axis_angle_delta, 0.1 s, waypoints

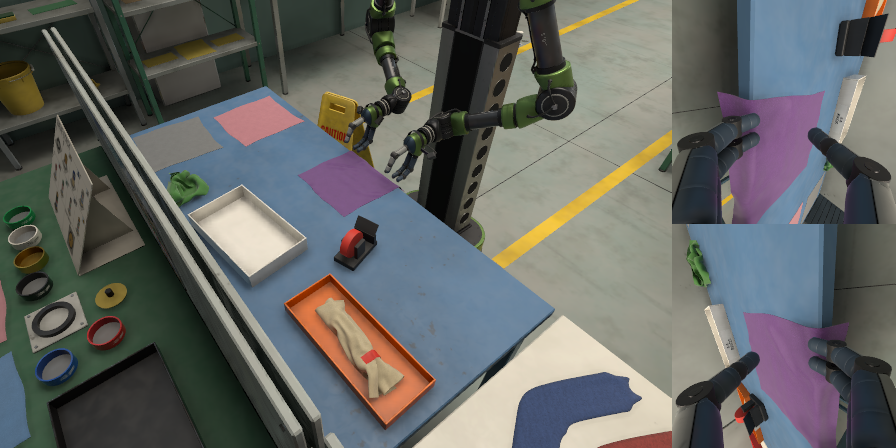R 355 -100 52, 76 1 -64, -64 2 -76, 53, tips 0 -36 145, 12 34 146, -12 34 146. L 355 112 51, 76 -1 -64, 64 2 76, 52, tips 0 35 146, 12 -34 147, -12 -34 147. Base. Camera 1140 888 944, -40 -57 -72, -80 60 -3

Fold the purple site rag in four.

right position: -2.6 0.0 -2.4; rotation: -0.23 -0.97 0.00 5.4; gripper: 5.9; thumb: 0.0 -0.3 0.0; index: 0.0 0.3 0.0; middle: 0.0 0.3 0.0
left position: -2.6 0.0 -2.3; rotation: 0.16 -0.99 0.00 5.1; gripper: 5.8; thumb: 0.0 0.3 0.0; index: 0.0 -0.3 0.0; middle: 0.0 -0.3 0.0
base: 0.0 0.0 0.0
